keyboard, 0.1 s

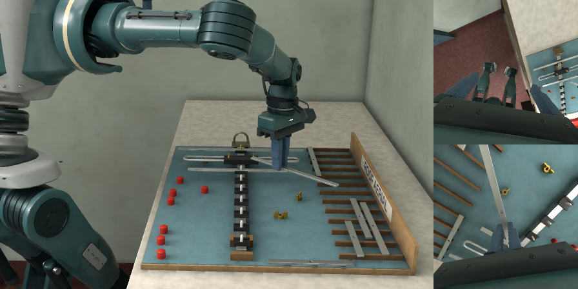R 142 487 1207, 0 100 0, -69 0 -72, 11. L -226 227 1535, 0 100 0, 82 0 -57, 110. Base. Camera 564, 0 34 94, 100 0 0

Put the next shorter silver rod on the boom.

R> a21 w1 q7 x11
